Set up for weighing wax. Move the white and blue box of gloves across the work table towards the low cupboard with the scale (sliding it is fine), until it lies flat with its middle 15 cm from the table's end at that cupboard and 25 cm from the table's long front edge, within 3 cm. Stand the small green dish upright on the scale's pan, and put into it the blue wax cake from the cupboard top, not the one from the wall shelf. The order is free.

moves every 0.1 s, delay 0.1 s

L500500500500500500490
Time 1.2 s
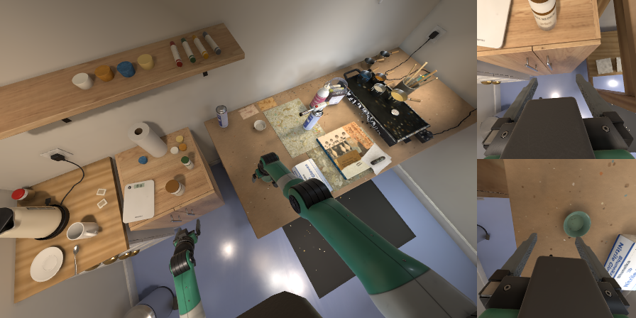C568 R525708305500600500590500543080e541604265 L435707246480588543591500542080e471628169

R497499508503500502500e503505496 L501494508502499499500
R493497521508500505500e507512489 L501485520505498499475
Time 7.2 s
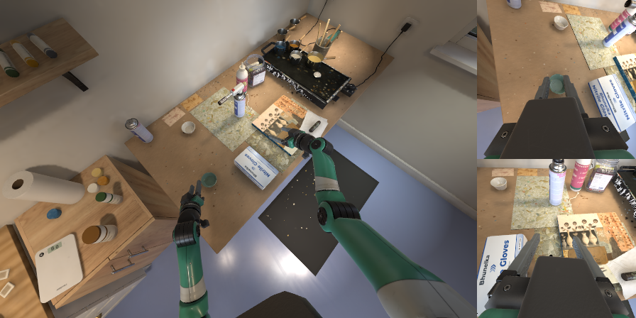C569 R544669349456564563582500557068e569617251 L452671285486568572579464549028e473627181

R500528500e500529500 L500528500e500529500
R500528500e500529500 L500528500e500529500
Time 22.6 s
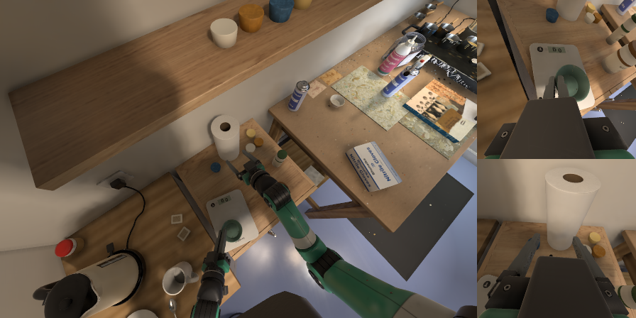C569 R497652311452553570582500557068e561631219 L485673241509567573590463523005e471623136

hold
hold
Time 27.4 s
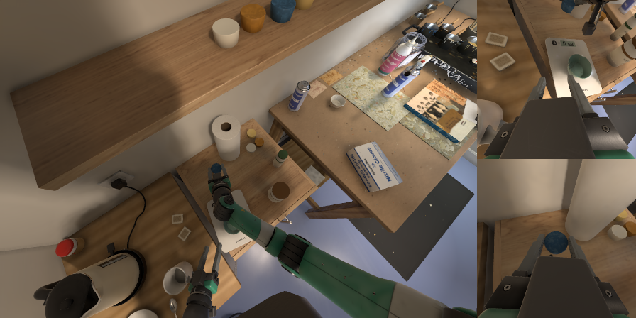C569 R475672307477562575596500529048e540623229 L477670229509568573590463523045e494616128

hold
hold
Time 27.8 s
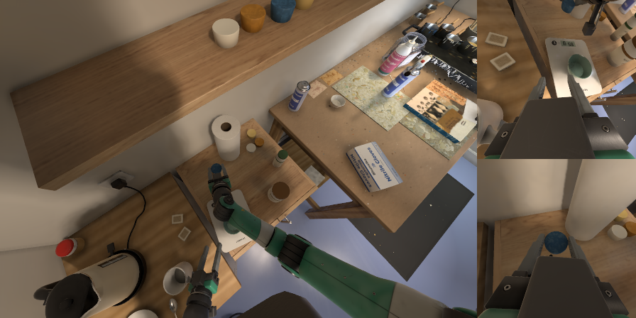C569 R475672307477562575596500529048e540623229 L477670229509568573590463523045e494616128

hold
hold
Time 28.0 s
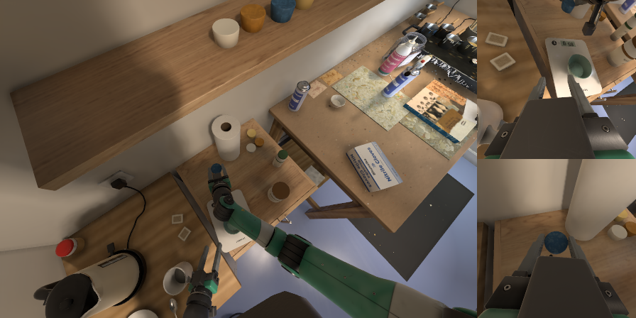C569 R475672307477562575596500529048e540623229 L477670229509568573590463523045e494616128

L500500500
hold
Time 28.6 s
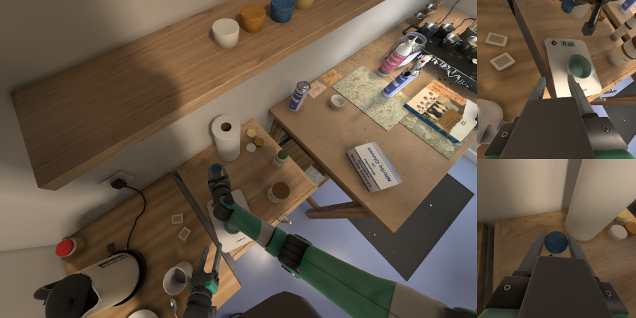C569 R475672307477562575596500530048e540623229 L477670229509568573590463523045e494616128

R514482458506483502500
R518480447506479502500
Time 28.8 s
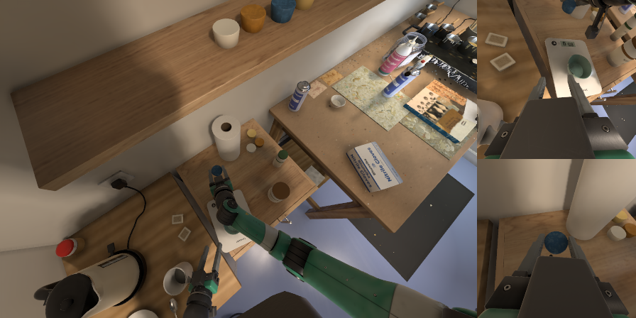C569 R476670303472560575594500535048e543625226 L477670229509568573590463523045e494616128

R519481442504476501500
R520485440502474500500
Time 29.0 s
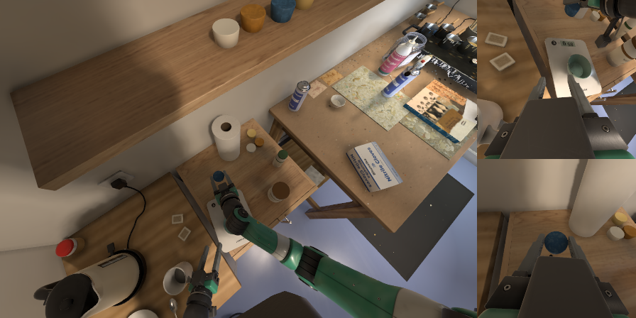C569 R479667295463557573589500545048e552628221 L477670229509568573590463523045e494616128

R519490439500473499500
R520494438498473498500
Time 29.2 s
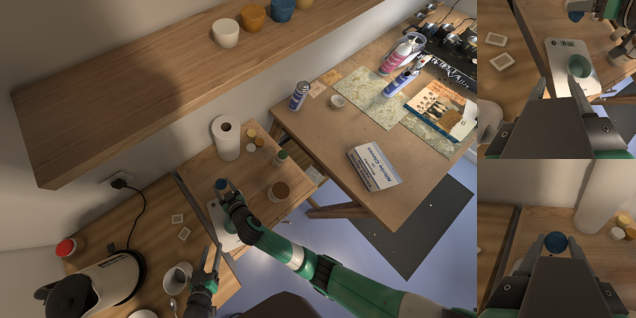C569 R482664285454557568582499557048e562630215 L477670229509568573590463523045e494616128

R520498438496474497500
R520502439495474496500
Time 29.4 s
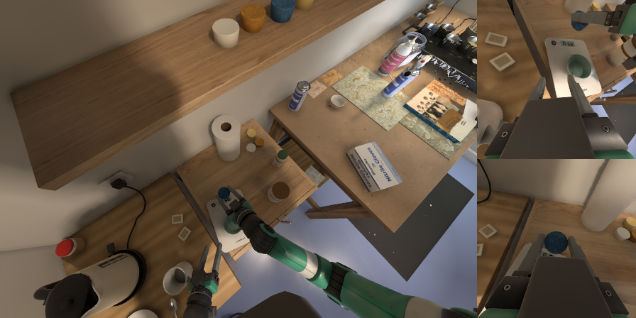C569 R486664273444559558571499571048e574630208 L477670229509568573590463523045e494616128

R520507439495475495500
R520511441495476494500
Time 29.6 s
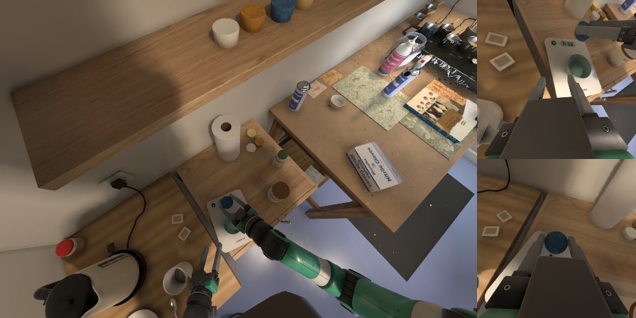C569 R489664266439561550563499577048e578629206 L477670229509568573590463523045e494616128

R518512448496480495500
R514512459497484497500
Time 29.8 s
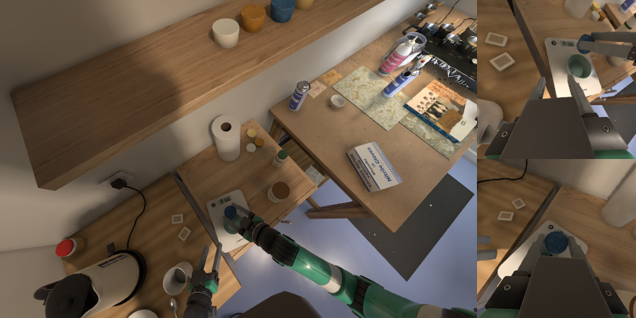C569 R492666255435565539551499586048e586627202 L477670229509568573590463523045e494616128

R509509474498489498500
hold
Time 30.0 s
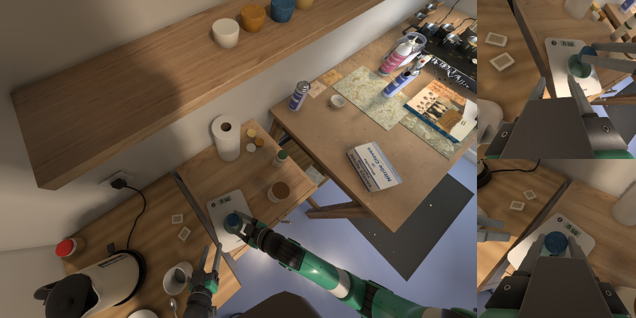C569 R494668250433566534544499590048e589626200 L477670229509568573590463523045e494616128

hold
hold
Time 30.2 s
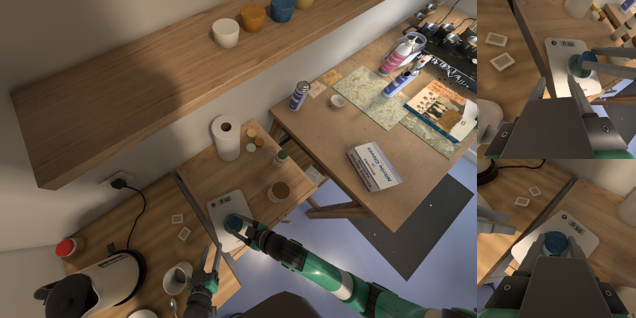C569 R495668249433567532543500591048e589626200 L477670229509568573590463523045e494616128

R500500499
hold
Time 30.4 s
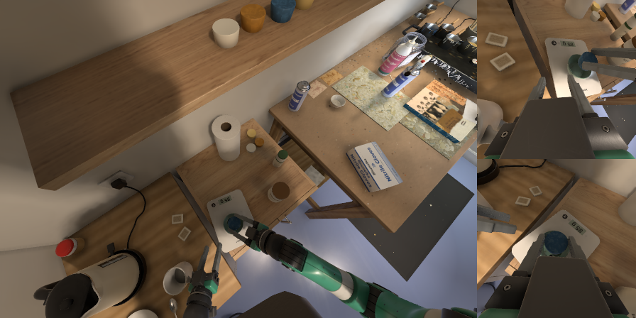C569 R495668249433567532542500591048e590626200 L477670229509568573590463523045e494616128

hold
R499504500
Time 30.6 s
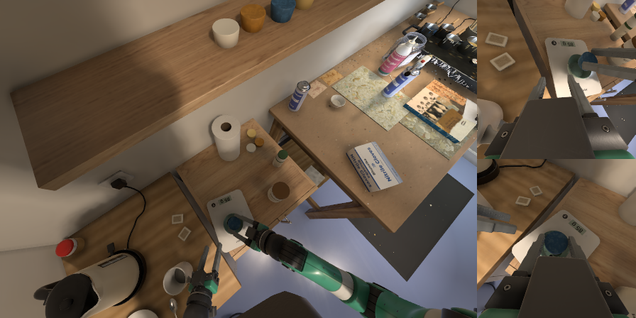C569 R495668249433567532542500591048e590626200 L477670229509568573590463523045e494616128

R498508500
R497512500
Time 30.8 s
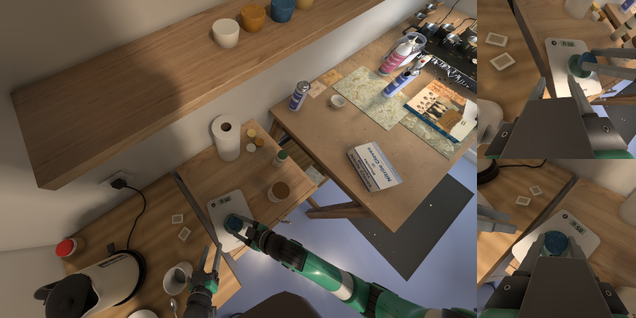C569 R495669249433567532542500591048e590626200 L477670229509568573590463523045e494616128

R497514500
R497514500
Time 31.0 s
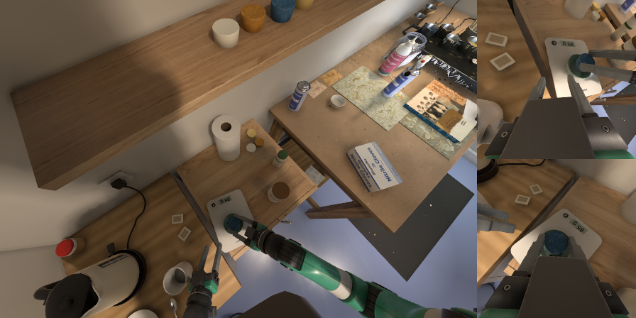C569 R494671249433567532542500591048e589626200 L477670229509568573590463523045e494616128

R498513499
R498510499
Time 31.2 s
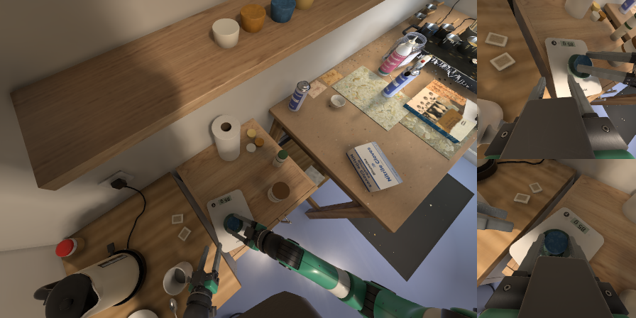C569 R494673249433567532542500591048e589626201 L477670229509568573590463523045e494616128

hold
hold
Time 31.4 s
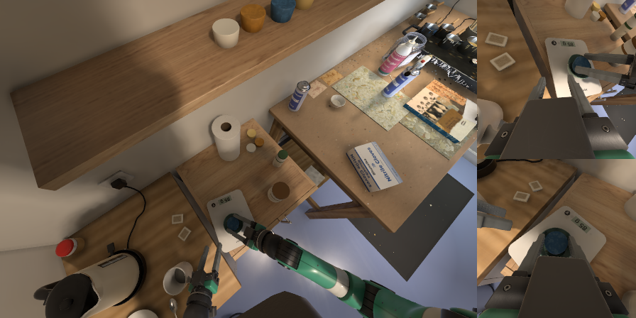C569 R493675248433567532542500591048e589626201 L477670229509568573590463523045e494616128

hold
hold
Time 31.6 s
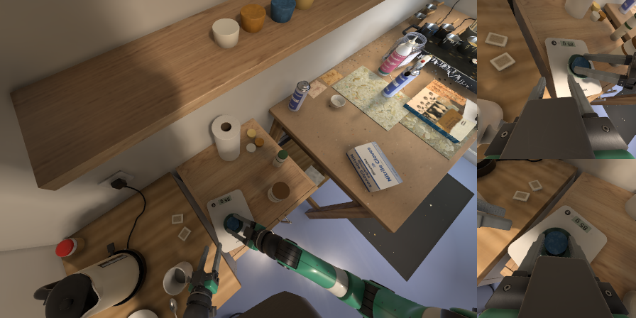C569 R493675248433567532542500591048e589626201 L477670229509568573590463523045e494616128

R500500500500500500510
R500500500500500500508
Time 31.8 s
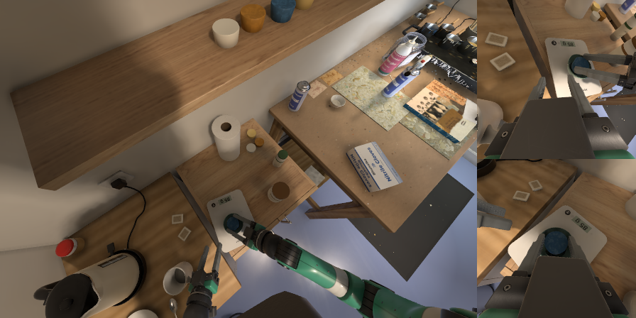C569 R493675248433567532542500591048e589626201 L477670229509568573590463523045e494616128

hold
hold
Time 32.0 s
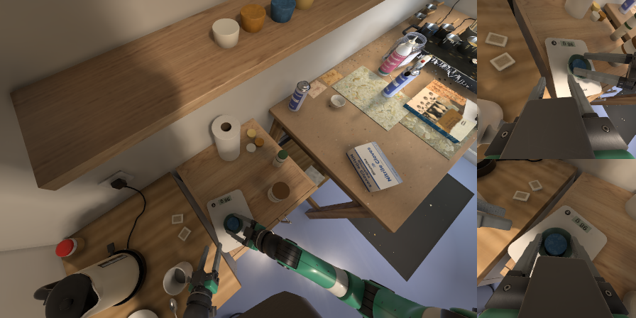C569 R493675248433567532542500591056e589626201 L477670229509568573590463523045e494616128

R502494499
R506484498
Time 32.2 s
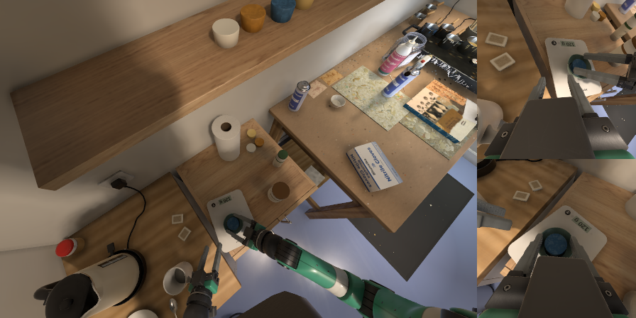C569 R493675248433567532542500591056e589626201 L477670229509568573590463523045e494616128

R517477493500500500509
R531476486
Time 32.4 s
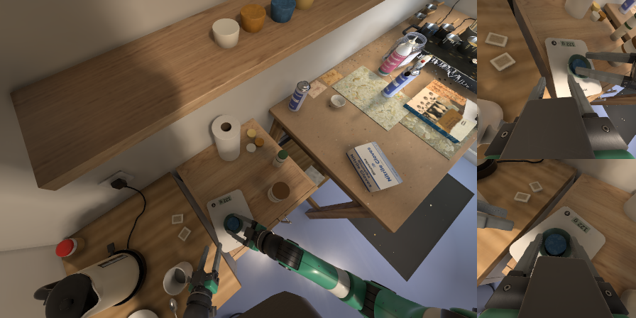C569 R495671248433567532542500591056e590626200 L477670229509568573590463523045e494616128

R544478480500500500514
R550480477
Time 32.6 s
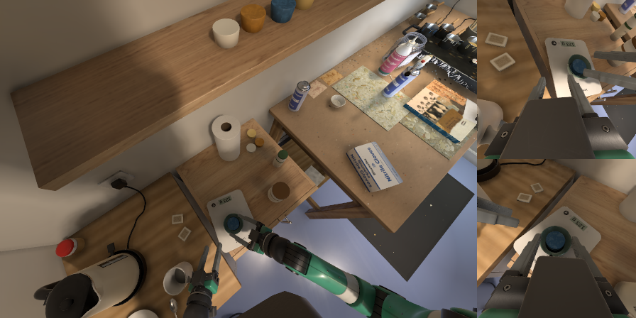C569 R501668245433567532542500591070e596623196 L477670229509568573590463523045e494616128

R547483478
R539486482500500501500
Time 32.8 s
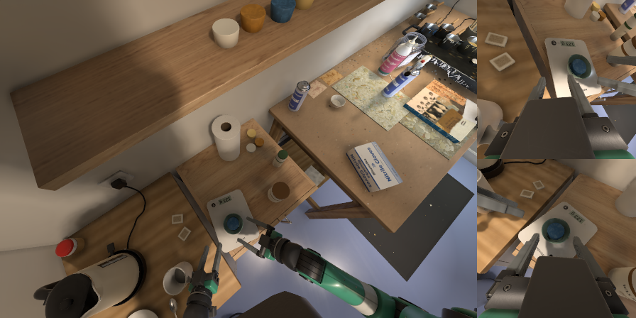C569 R509665241433567532542500591070e603618191 L477670229509568573590463523045e494616128

R527490487
hold
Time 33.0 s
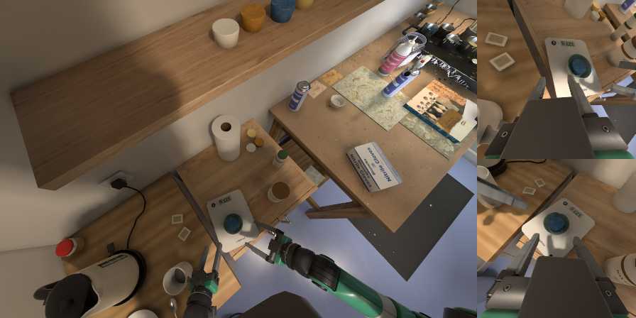C569 R513663239433567531542500591070e605616188 L477670229509568573590463523045e494616128

R507498496
hold
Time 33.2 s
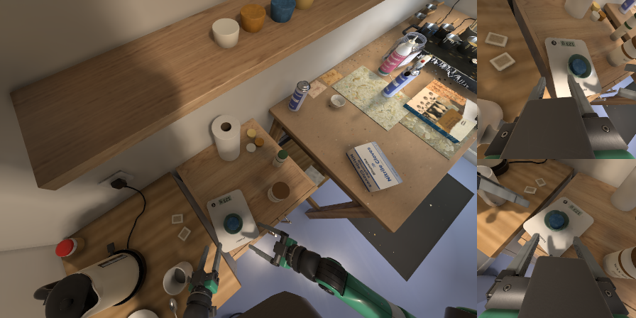C569 R516662238432567532542500591070e607613184 L477670229509568573590463523045e494616128

hold
R500500500
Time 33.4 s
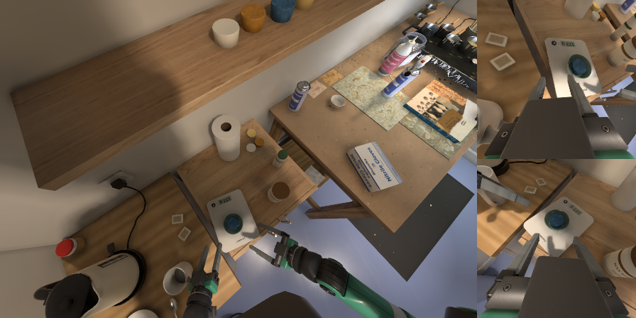C569 R516662238432566532542500591070e607612184 L477670229509568573590463523045e494616128

hold
hold
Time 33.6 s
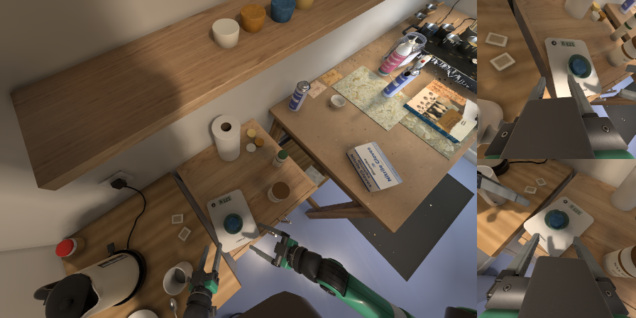C569 R516662238432566532542500591070e607612184 L477670229509568573590463523045e494616128

hold
hold
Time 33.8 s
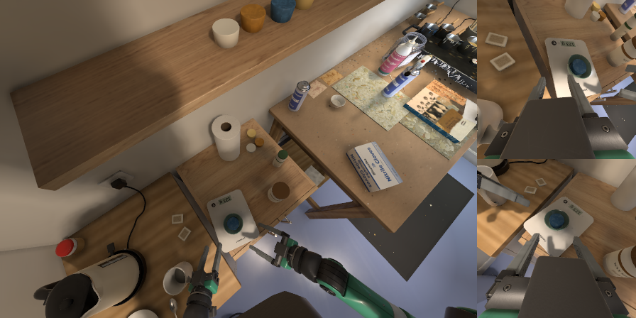C569 R516662238432566532542500591070e607612184 L477670229509568573590463523045e494616128

hold
hold
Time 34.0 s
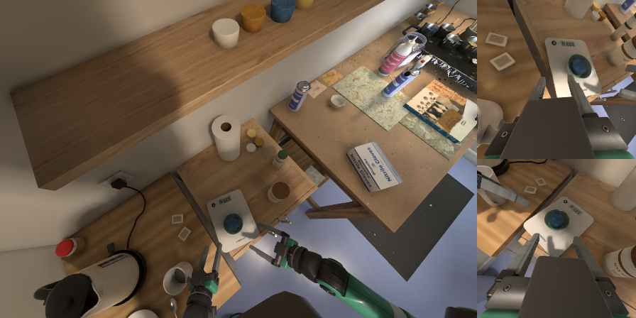C569 R516662238432566532542500591070e607612184 L477670229509568573590463523045e494616128

hold
hold
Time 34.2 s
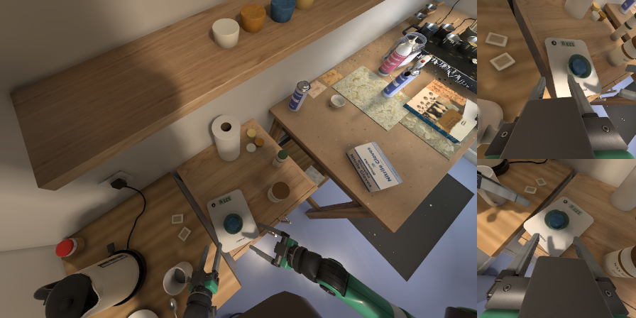C569 R516662238432566532542500591070e607612184 L477670229509568573590463523045e494616128

hold
hold
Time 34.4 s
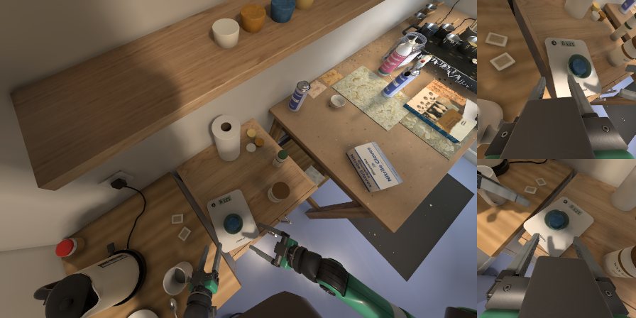C569 R516662238432566532542500591070e607612184 L477670229509568573590463523045e494616128

hold
hold
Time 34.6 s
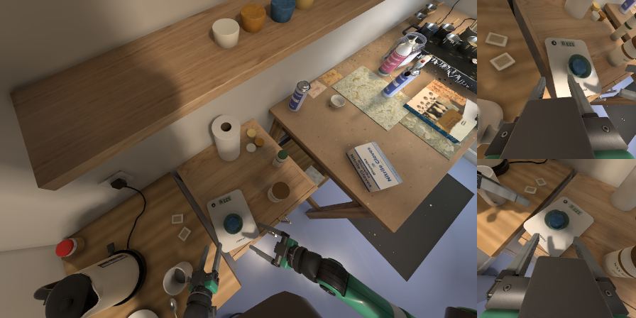C569 R516662238432566532542500591070e607612184 L477670229509568573590463523045e494616128

hold
hold
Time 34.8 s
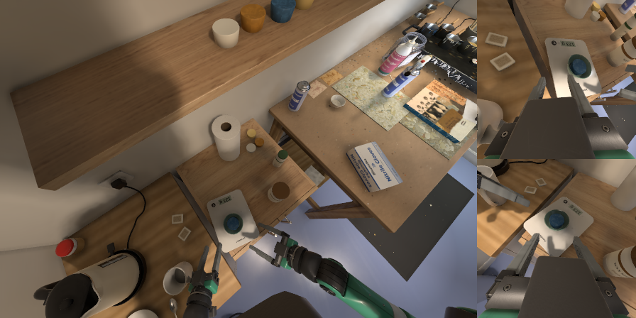C569 R516662238432566532542500591070e607612184 L477670229509568573590463523045e494616128

done
